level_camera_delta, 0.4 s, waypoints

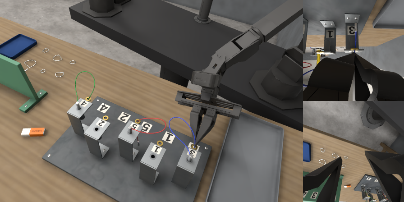R -221 357 789, 2 99 -16, 99 1 17, 46. L 129 428 247, -31 49 -81, 85 -25 -47, 0. Camera 1408, 5 76 65, 100 -6 0

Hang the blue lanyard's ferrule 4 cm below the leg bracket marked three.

R500500500500501501500 L500500500500501500522
